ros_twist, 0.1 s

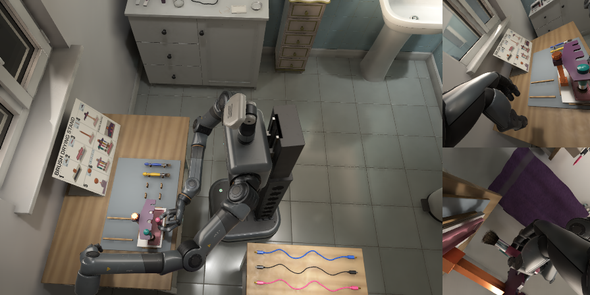R 450 230 148, 96 28 0, -28 96 0, 16, tips 17 29 123, 25 61 124, 6 61 124, -14 43 56. L 661 374 277, -1 0 -100, -44 90 0, 46, tips 17 -15 124, 26 -78 125, 6 -78 125, -13 -40 66. Base. Camera 204 591 1597, -4 -44 -90, -99 10 -1

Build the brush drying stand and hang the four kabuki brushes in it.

right_twist: {linear: {x: 0.023, y: 0.001, z: 0.011}, angular: {x: -0.04, y: 0.17, z: 0.00}}
right_gripper: {position: 0.001}
right_thumb: {thumb_x: 0.000, thumb_y: 0.000, thumb_z: 0.000}
right_index: {index_x: 0.000, index_y: 0.000, index_z: 0.000}
right_middle: {middle_x: 0.000, middle_y: 0.000, middle_z: 0.000}
right_ring: {ring_x: 0.000, ring_y: 0.000, ring_z: 0.000}
left_twist: {linear: {x: 0.000, y: 0.000, z: 0.000}, angular: {x: 0.00, y: 0.00, z: 0.00}}
left_gripper: {position: 0.046}
left_thumb: {thumb_x: 0.000, thumb_y: 0.000, thumb_z: 0.000}
left_index: {index_x: 0.000, index_y: 0.000, index_z: 0.000}
left_middle: {middle_x: 0.000, middle_y: 0.000, middle_z: 0.000}
left_ring: {ring_x: 0.000, ring_y: 0.000, ring_z: 0.000}
cmd_vel: {linear: {x: 0.000, y: 0.000}, angular: {z: 0.00}}
